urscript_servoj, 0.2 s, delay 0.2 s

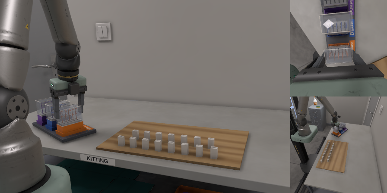R joints -1 16 18 129 6 30 -53, 419 146 88, 7 16 -98, 91 -41 0, 77. Torso joints 520. Base. Camera -342 -499 359, 88 41 -23, 41 -91 -5
servoj([-0.0135, 0.2812, 0.3097, 2.2442, 0.1019, 0.5160, -0.9318])
rq_move(75)
set_torso([0.520])
set_base([0.000, 0.000, 0.0000])

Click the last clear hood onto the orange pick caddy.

servoj([-0.0096, 0.2641, 0.3128, 2.2388, 0.1066, 0.5386, -0.9339])
rq_move(86)
